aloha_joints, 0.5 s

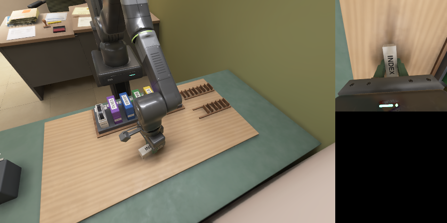R joints -6 59 68 0 52 83, 663 -4 36, 0 0 -100, -98 -22 0, 31. Torso joints 459. Base. Camera 942 -89 575, -59 31 -75, 42 91 4
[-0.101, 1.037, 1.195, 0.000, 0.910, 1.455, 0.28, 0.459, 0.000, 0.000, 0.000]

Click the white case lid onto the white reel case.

[-0.089, 0.913, 1.231, -0.009, 1.013, 1.286, 0.19, 0.459, 0.000, 0.000, 0.000]
